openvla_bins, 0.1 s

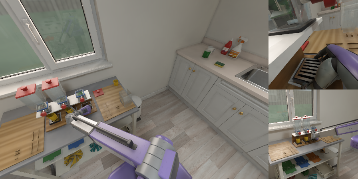R -452 160 1022, -38 -2 93, 87 -34 35, 44, tips 15 3 123, 15 93 121, 7 32 70, -8 29 64, -17 31 57. Base. Camera 874, 0 -71 -71

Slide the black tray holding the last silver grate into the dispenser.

129 129 129 128 128 128 80 128 128 128 128 128 128 128 128 128 128 128 128 128 128 128 128 128 128
